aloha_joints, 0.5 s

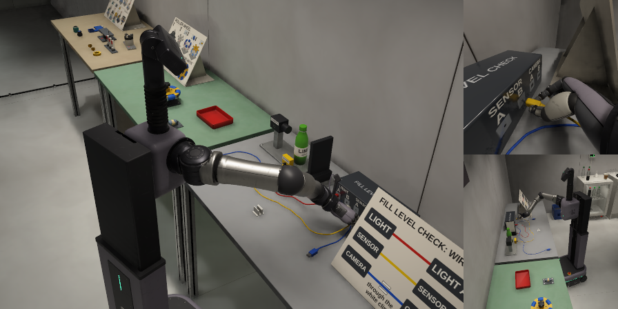R joints 100 66 42 90 29 66 3, 528 -488 48, 70 -23 -68, -31 -95 0, 2, tips 13 29 104, 13 50 105, 5 38 53, -9 36 47. Torso joints 787. Base. Camera -745 -1107 1176, 60 59 -54, 70 -71 1
[1.746, 1.146, 0.726, 1.571, 0.513, 1.157, 0.055, 0.03, 0.013, 0.029, 0.104, 0.013, 0.050, 0.105, 0.005, 0.038, 0.053, -0.009, 0.036, 0.047, 0.787, 0.000, 0.000, 0.000]

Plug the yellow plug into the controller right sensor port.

[1.736, 1.107, 0.737, 1.532, 0.562, 1.174, 0.044, 0.00, 0.017, 0.056, 0.091, 0.018, 0.024, 0.091, 0.005, 0.038, 0.052, -0.009, 0.035, 0.048, 0.787, 0.000, 0.000, 0.000]
